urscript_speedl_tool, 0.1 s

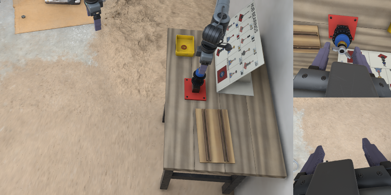R -197 1056 1097, 0 100 0, 42 0 -91, 94. L 311 1134 904, 0 100 0, 15 0 99, 57. Base. Camera 2153, 4 84 54, 100 -5 0

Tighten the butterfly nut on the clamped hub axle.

speedl(in_tool([0.000, 0.000, 0.000, 0.00, 0.00, 0.00]), a=5) # right
rq_move(0) # right
speedl(in_tool([0.005, 0.002, 0.000, 0.00, 0.00, -2.09]), a=5) # left
rq_move(101) # left
set_base([0.000, 0.000, 0.00])
